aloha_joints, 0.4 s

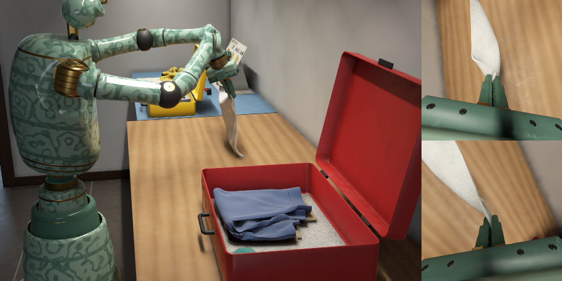R joints 85 9 -47 73 93 -136 -153, 653 -101 251, 37 -1 -93, 84 -42 34, 3. L joints 109 26 -94 56 146 -87 110, 661 130 254, 10 -52 -85, -83 42 -36, 3. Torso joints 271. Base. Camera 165 -2096 731, 19 93 -30, 98 -20 -2
[1.895, 0.461, -1.642, 0.977, 2.554, -1.518, 1.927, 0.02, 1.488, 0.165, -0.824, 1.270, 1.629, -2.369, -2.662, 0.02, 0.271, 0.000, 0.000, 0.000]

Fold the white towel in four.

[1.824, 0.543, -1.619, 1.086, 2.581, -1.458, 1.934, 0.00, 1.423, 0.211, -0.856, 1.386, 1.687, -2.401, -2.595, 0.00, 0.271, 0.000, 0.000, 0.000]
